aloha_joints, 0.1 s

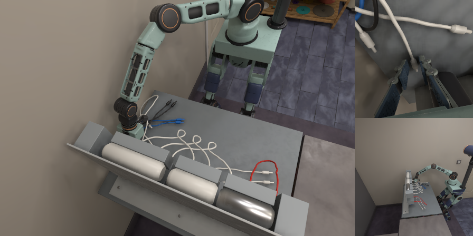R joints 42 70 31 64 -32 37 -10, 689 -285 26, 33 0 -94, 2 100 0, 26. Torso joints 355. Base. Camera 858 149 948, -38 -30 -87, -40 90 -14
[0.738, 1.220, 0.542, 1.110, -0.557, 0.638, -0.172, 0.19, 0.355, 0.000, 0.000, 0.000]

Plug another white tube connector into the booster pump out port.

[0.737, 1.224, 0.539, 1.109, -0.558, 0.632, -0.171, 0.19, 0.355, 0.000, 0.000, 0.000]
